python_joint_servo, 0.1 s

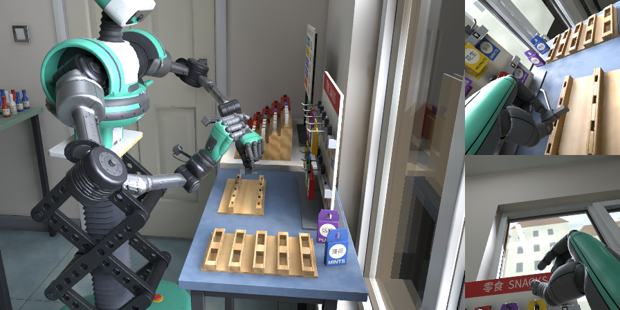R joints 42 54 -84 118 -104 -75 161, 432 -63 270, 76 62 18, 8 -37 93, 8, tips 15 30 124, 15 63 126, 6 44 74, -10 40 66, -21 39 59. L joints 66 61 -86 122 49 -28 17, 439 66 87, 19 -19 -96, -55 79 -26, 0, tips 15 -37 124, 16 -59 126, 7 -44 67, -10 -40 59, -21 -40 53. Torso joints 255. Base. Camera 528 -1213 583, -11 94 -33, 99 11 0
right.servo_j([0.742, 0.934, -1.465, 2.058, -1.814, -1.309, 2.811])
right.gripper.move(0.008)
right.move_thumb(0.015, 0.030, 0.124)
right.move_index(0.015, 0.063, 0.126)
right.move_middle(0.006, 0.044, 0.074)
right.move_ring(-0.010, 0.040, 0.066)
right.move_little(-0.021, 0.039, 0.059)
left.servo_j([1.145, 1.073, -1.494, 2.126, 0.849, -0.484, 0.301])
left.gripper.move(0.000)
left.move_thumb(0.015, -0.037, 0.124)
left.move_index(0.016, -0.059, 0.126)
left.move_middle(0.007, -0.044, 0.067)
left.move_ring(-0.010, -0.040, 0.059)
left.move_little(-0.021, -0.040, 0.053)
torso.move(0.255)
base.move(0.000, 0.000, 0.000)

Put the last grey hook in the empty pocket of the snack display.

right.servo_j([0.785, 0.969, -1.522, 2.000, -1.981, -1.276, 2.873])
right.move_thumb(0.015, 0.030, 0.125)
right.move_index(0.015, 0.064, 0.126)
right.move_little(-0.021, 0.040, 0.060)
left.servo_j([1.046, 1.151, -1.428, 2.149, 0.774, -0.193, 0.334])
left.move_thumb(0.016, -0.048, 0.120)
left.move_index(0.018, -0.047, 0.122)
left.move_middle(0.007, -0.044, 0.065)
left.move_ring(-0.010, -0.040, 0.058)
left.move_little(-0.021, -0.040, 0.052)
